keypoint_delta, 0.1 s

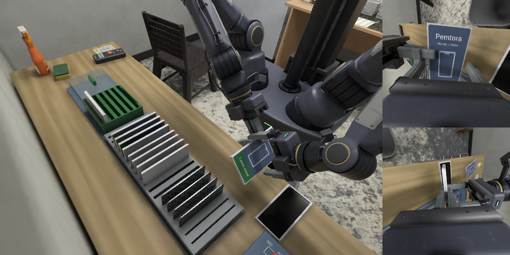R 200 482 415, 45 71 -54, 45 -71 -55, 6. L 201 503 372, -46 70 55, 45 72 -53, 103. Base. Camera 1449, 1 73 68, 100 -2 0

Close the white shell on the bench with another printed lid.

R500500500503495496497504504 L500500500489481514512519486 B500500500
